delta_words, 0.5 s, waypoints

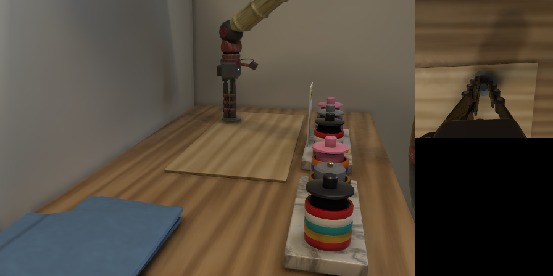R 81 329 1506, 0 100 0, 27 0 96, 20. Base. Camera 372, 0 27 96, 100 1 0

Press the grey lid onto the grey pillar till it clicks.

R right 30 up 61 near 179 tipaway 0 close 10 B500500500
